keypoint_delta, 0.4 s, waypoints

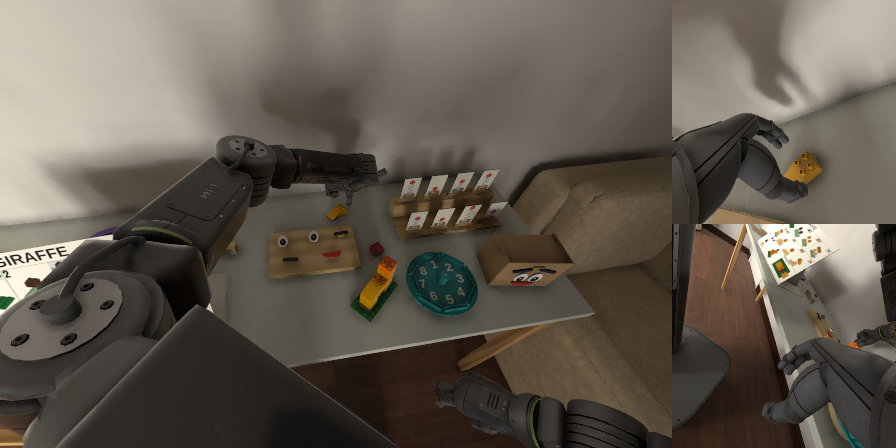R 212 559 41, -1 100 0, -82 0 58, 47, tips 13 9 104, 20 68 105, 5 69 105, -9 34 55, -18 32 50. L 15 581 580, 0 100 -1, 61 0 -79, 54, tips 13 -6 105, 20 -72 105, 6 -73 105, -8 -33 55, -18 -33 50. Base. Head 31 50. Camera 1405, 0 77 64, 100 0 0

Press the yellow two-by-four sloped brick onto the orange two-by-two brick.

R500500500t500499500i500500500m500500500r500500500l500500500 L498514504501500508501499496i500500500m500501500r500500500l500500500 B500500500
